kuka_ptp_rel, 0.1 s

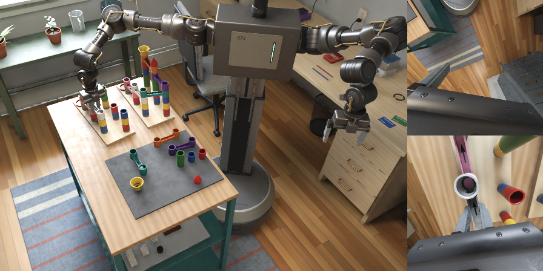R joints 79 101 -108 85 -62 4 30, 196 -736 134, 0 0 -100, -70 72 0, 21. L joints 130 32 -129 91 -74 32 142, 539 330 419, 1 0 -100, 0 100 0, 110. Torso joints 858. Base. Camera 1524 -93 1368, -70 -6 -71, -11 99 3

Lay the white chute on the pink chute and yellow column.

R: PTP_REL {A1 -0.10, A2 -0.15, A3 -0.42, A4 -0.10, A5 0.51, A6 0.08, A7 0.08}
R: GRIP(0.3)
